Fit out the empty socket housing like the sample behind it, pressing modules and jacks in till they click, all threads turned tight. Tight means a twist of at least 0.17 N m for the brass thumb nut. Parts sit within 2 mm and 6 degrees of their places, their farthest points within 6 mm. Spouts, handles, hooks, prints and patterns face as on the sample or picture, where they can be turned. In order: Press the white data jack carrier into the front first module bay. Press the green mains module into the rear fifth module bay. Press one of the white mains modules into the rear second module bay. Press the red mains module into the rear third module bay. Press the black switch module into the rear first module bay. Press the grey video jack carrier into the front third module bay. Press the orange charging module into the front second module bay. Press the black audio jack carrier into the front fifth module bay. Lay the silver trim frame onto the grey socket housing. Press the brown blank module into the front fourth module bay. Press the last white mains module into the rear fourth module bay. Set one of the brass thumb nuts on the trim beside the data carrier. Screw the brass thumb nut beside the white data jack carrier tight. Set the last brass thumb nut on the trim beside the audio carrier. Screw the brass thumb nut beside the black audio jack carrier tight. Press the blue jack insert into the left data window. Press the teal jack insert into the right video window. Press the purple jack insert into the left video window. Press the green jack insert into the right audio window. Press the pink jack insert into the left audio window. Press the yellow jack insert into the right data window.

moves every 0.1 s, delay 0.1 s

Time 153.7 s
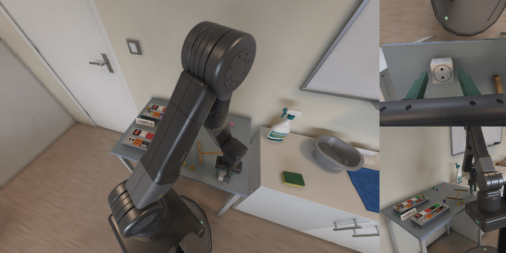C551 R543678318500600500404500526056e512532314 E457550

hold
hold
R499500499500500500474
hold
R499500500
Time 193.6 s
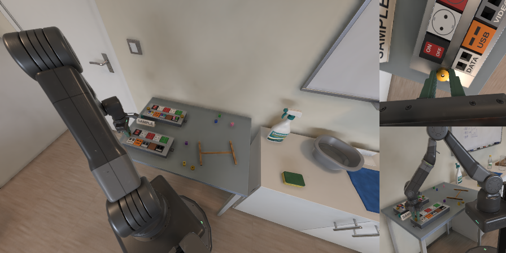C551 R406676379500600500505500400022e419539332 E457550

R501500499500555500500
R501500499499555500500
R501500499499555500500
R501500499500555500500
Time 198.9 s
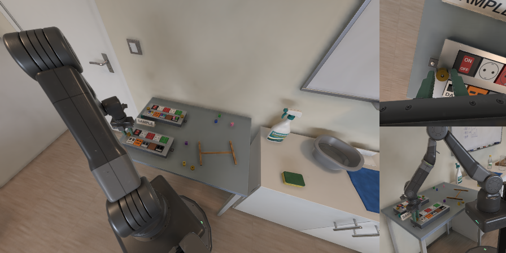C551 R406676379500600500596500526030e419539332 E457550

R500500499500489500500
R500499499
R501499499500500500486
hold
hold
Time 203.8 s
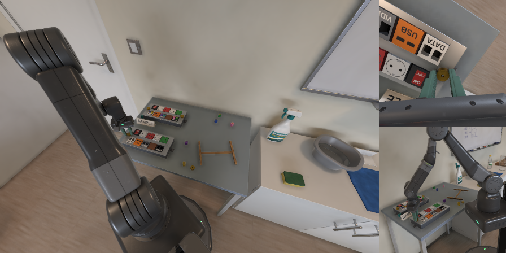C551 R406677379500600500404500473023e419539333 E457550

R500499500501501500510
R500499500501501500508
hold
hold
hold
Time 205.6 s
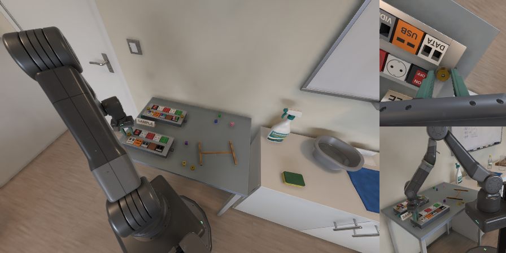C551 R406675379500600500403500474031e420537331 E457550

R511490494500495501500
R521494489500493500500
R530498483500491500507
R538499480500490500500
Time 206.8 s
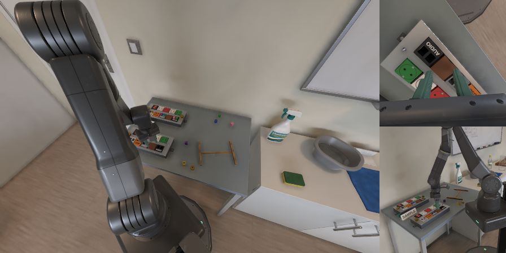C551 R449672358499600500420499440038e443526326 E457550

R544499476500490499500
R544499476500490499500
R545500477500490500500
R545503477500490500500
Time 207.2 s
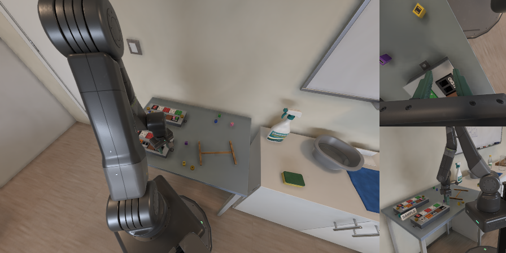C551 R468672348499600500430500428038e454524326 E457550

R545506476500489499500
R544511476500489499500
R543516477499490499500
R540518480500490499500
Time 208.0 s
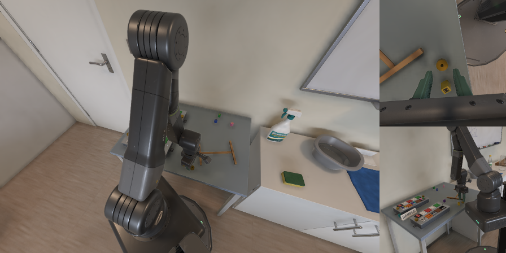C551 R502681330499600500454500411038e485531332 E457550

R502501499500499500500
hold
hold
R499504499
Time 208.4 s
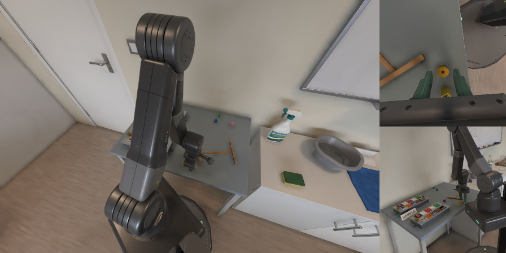C551 R504682329499600500457500410038e488532333 E457550

R499508499
R499509500
R499508500
R499505500
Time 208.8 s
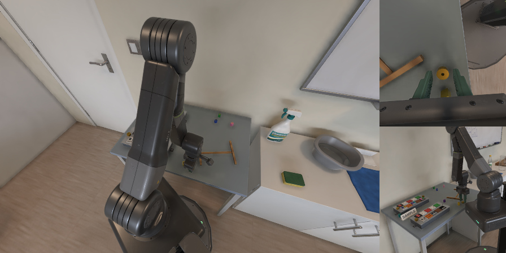C551 R504685329500600500457500410038e489536337 E457550

hold
hold
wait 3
R498499500
hold
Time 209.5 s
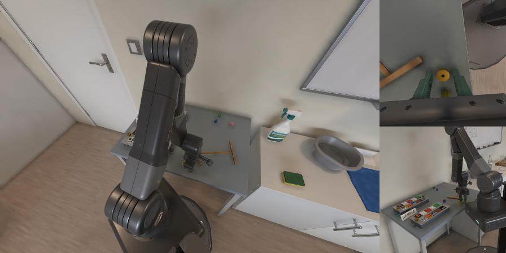C551 R504686330500600500457500410038e489536337 E457550

R499500499
hold
hold
R499499500500500500474
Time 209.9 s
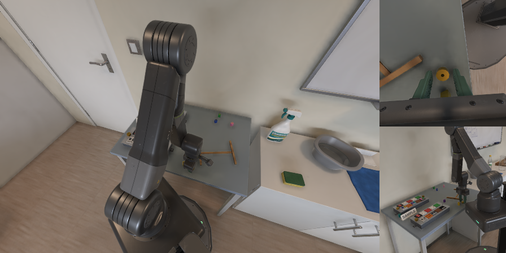C551 R503686330499600500457500410038e489536337 E457550

hold
hold
hold
hold
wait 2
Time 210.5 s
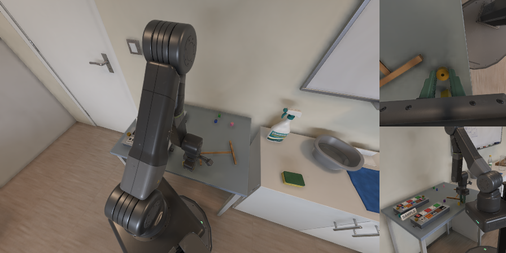C551 R503686330500600500457500410022e489536337 E457550

hold
R499494500500499500500
R496487502500497500500
R490475507500492500500
R483467513500487500500
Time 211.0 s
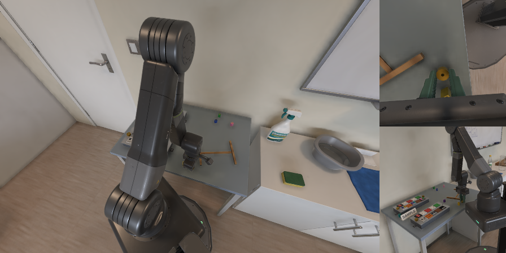C551 R503684330499600500459500409022e487534335 E457550

R475469520500485500500
R468477526500484500500
R464487529500483500500
R463495530500483500500
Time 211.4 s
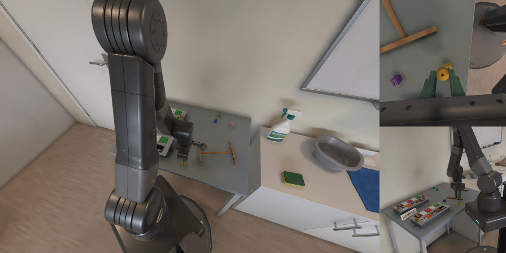C551 R493671339500600500479500402022e472524324 E457550

R463498531500483500500
R463500530500483501500
R466502526501483501500
R471503522501483501500
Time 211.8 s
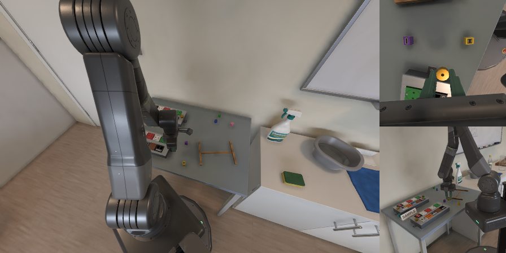C551 R477670352501600499505499400022e460524326 E457550

R480505516500486500500
R488507510500490500500
R495505504
hold
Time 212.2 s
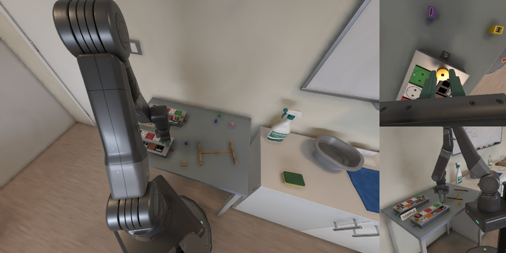C551 R468672359501600499526499403022e454527330 E457550

R500499499
hold
hold
R500501499
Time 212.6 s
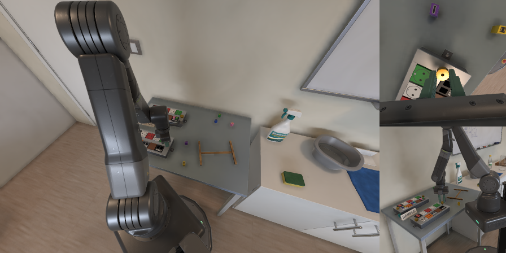C551 R467673360500600499527499404022e454527331 E457550

R501503499
R501504499
R500504499
R499505499
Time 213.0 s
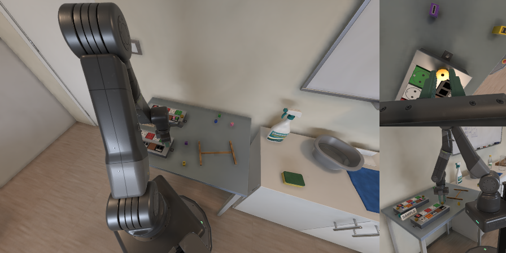C551 R468674360500600499527499404022e454528332 E457550

R500505499
hold
hold
R500499499
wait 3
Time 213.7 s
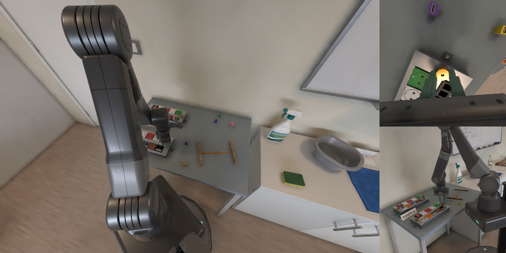C551 R468675359500600499527499404022e454529333 E457550

R500500499500521500506
R499501499500542500500
R500501499500550500500
R500501499500551500500
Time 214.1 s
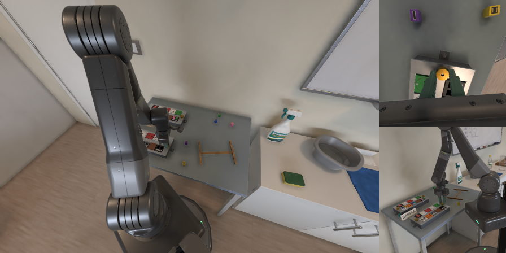C551 R468675360500600500487500401023e454529333 E457550

R500501499500552500500
R500501498500552500500
R499501498500552500500
R499501498500551500500
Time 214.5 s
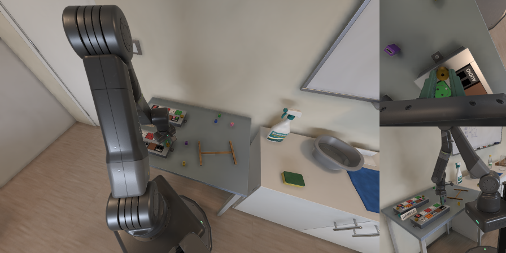C551 R468675360500600500421500438023e454529333 E457550

R499501498500551500500
R499501498500552500500
R499501498500552500500
R499501498500551500500
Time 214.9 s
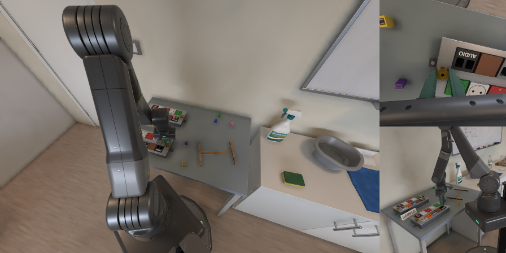C551 R468675360500600500401500510023e454529333 E457550

R498501498500551500500
R498501498499552500500
R498501498500552501500
R498501498500551501500
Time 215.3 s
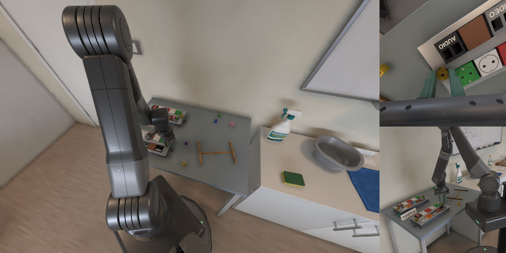C551 R468676360500600500436500577023e454529334 E457550

R498501498500551501500
R498501499500551501500
R497501499500552501500
R497501499500552500500
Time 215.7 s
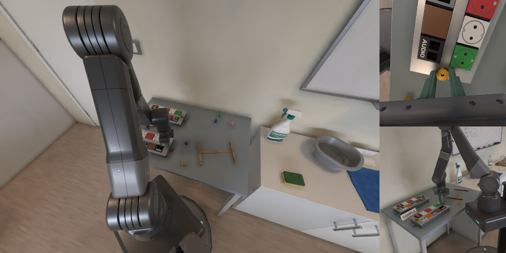C551 R468676360500600500507500600023e454529334 E457550

R497501499500551500500
R498501500501551501500
R498501500501552501500
R498501500500548500510
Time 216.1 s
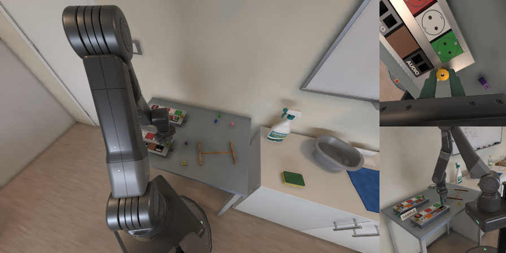C551 R468676360500600500581500559023e454529334 E457550

R498501500500530500507
hold
hold
hold
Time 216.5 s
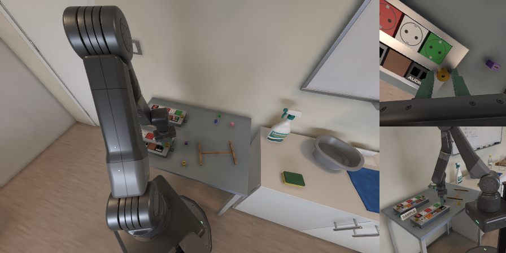C551 R468676360500600500594500535033e454529334 E457550

R500499499
hold
hold
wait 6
R500500498500478500500
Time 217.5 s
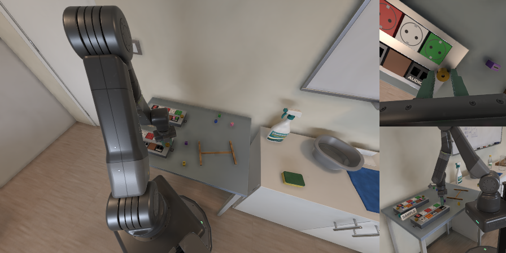C551 R468676360500600500593500536030e454529334 E457550

R500500498500455500500
R500499499500446500500
R500499499500445500500
R500500499500445500500
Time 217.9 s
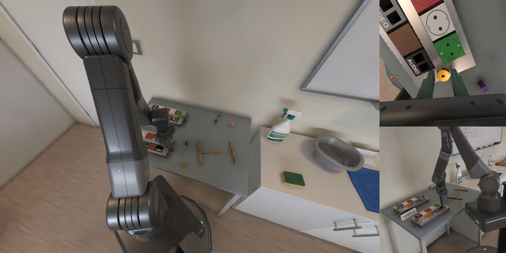C551 R468676359500600500545500589030e454529334 E457550

R500500499500445500500
R500500499500445500500
R500499499500445501500
R500499499500445501500
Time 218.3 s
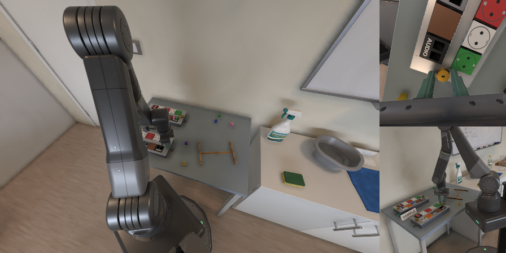C551 R468676359500600500474500597030e454529334 E457550

R500500500500445500500
R499500499500445500500
R499500499500445500500
R500499499500445500500
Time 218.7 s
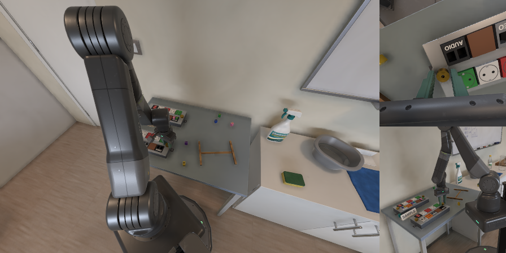C551 R468676359500600500412500547030e454530334 E457550

R500499499500445500500
R500500499501445500500
R500500499501445500500
R500499499500445500500
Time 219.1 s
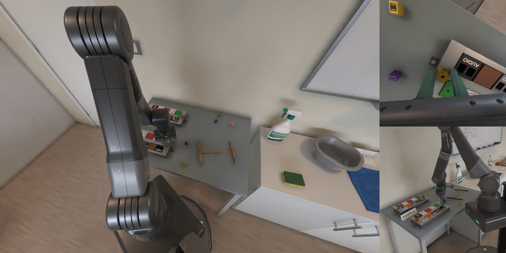C551 R468676359500600500406500466030e454529334 E457550

R500499499500445500500
R500500499500445500500
R499500499500445500500
R499500499500445500500
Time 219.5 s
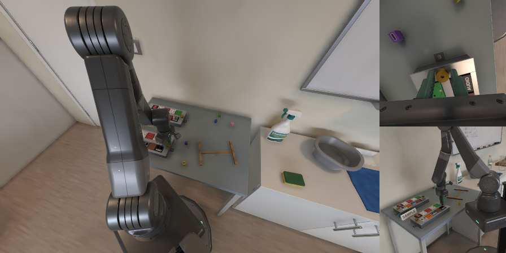C551 R468676359499600500461499408030e455530334 E457550

R500500499500445500500
R500499499501445500500
R500499500501445500500
R500500499500445500500
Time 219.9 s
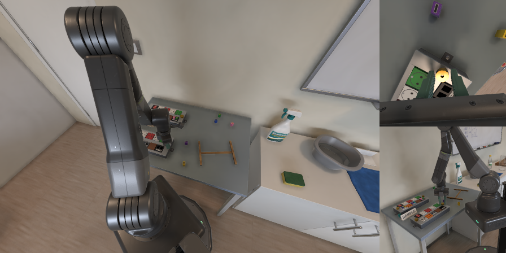C551 R468676359500600500541500409030e454530334 E457550

R500500499500445500500
R500499499500445500500
R500499499500449500500
R500500499500468500500
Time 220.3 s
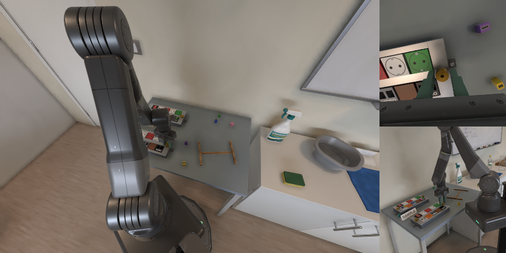C551 R468676359500600499595500468030e454530334 E457550

R500500499501488500500
hold
R499499499500501500489
hold
